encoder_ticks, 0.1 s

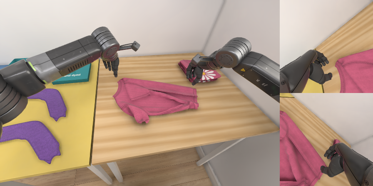R joints 79 67 -58 104 -116 73 -145, 559 -355 98, 0 0 -100, 100 -1 0, 33, tips 15 23 124, 21 70 125, 4 71 125, -13 72 121, -28 73 109. L joints 100 11 -84 69 56 -76 61, 667 2 103, 0 0 -100, -100 0 0, 33, tips 15 -23 124, 21 -71 125, 4 -71 125, -12 -71 122, -27 -73 109. Torso joints 177. Base. Camera 165 -18 477, 67 -14 -73, -18 -98 3
2945,2805,1385,3230,724,2883,402,33,15,23,124,21,70,125,4,71,125,-13,72,121,-28,73,109,3183,2170,1096,2837,2681,1179,2737,33,15,-23,124,21,-71,125,4,-71,125,-12,-71,122,-27,-73,109,177,0,0,2048

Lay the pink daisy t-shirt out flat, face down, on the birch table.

2953,2789,1382,3207,710,2913,438,24,15,33,122,21,67,125,4,68,125,-13,69,121,-28,70,109,3180,2147,1101,2788,2699,1204,2678,24,15,-33,122,21,-67,125,4,-69,125,-12,-68,122,-27,-70,109,177,0,0,2048
